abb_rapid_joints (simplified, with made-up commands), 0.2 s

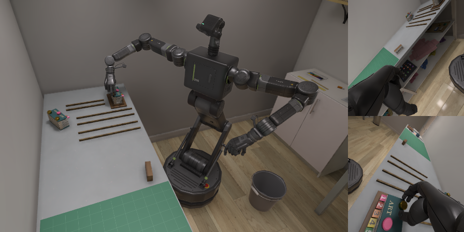R joints 68 99 -91 80 138 -58 -85, 302 -582 923, 0 0 -100, 70 71 0, 30, tips 15 24 125, 24 69 126, 6 69 125, -10 40 66, -22 39 59. L joints 43 100 -59 118 115 -42 -44, 327 377 968, 0 0 -100, -64 77 0, 52, tips 15 -1 124, 15 -93 125, 6 -44 74, -9 -40 66, -21 -39 60. Torso joints 337. Base. Camera 1196 576 1811, -66 -45 -61, -60 80 6
T_ROB_R: MoveAbsJ [68.3,99.1,-90.9,80.2,138.1,-58.2,-84.6], v10, fine, tool0;
T_ROB_R: g_MoveTo 29.8;
T_ROB_R: Set_thumb [15.3,24.4,124.5];
T_ROB_R: Set_index [23.8,69.4,125.7];
T_ROB_R: Set_middle [6.0,69.0,125.1];
T_ROB_R: Set_ring [-10.1,40.3,66.1];
T_ROB_R: Set_little [-21.8,39.1,59.4];
T_ROB_L: MoveAbsJ [42.9,99.9,-58.6,118.1,114.8,-42.2,-44.1], v10, fine, tool0;
T_ROB_L: g_MoveTo 52.2;
T_ROB_L: Set_thumb [14.7,-0.9,124.3];
T_ROB_L: Set_index [14.6,-92.6,125.1];
T_ROB_L: Set_middle [6.4,-43.6,73.8];
T_ROB_L: Set_ring [-9.5,-40.4,66.1];
T_ROB_L: Set_little [-21.3,-39.3,59.7];
Set_torso [337.0];
Set_base [0.0,0.0,0.0];

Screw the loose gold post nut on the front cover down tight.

T_ROB_R: MoveAbsJ [69.5,89.2,-88.5,66.3,134.9,-81.2,-108.4], v300, fine, tool0;
T_ROB_R: g_MoveTo 29.6;
T_ROB_R: Set_thumb [15.2,24.5,124.5];
T_ROB_R: Set_index [23.7,69.4,125.7];
T_ROB_R: Set_middle [6.0,68.2,125.0];
T_ROB_R: Set_ring [-10.1,40.4,65.5];
T_ROB_R: Set_little [-21.5,39.2,59.4];
T_ROB_L: g_MoveTo 52.5;
T_ROB_L: Set_thumb [15.0,-0.4,124.4];
T_ROB_L: Set_middle [6.4,-43.6,73.9];
T_ROB_L: Set_ring [-9.5,-40.4,66.2];
T_ROB_L: Set_little [-21.1,-39.3,59.8];
Set_base [0.1,0.0,0.0];
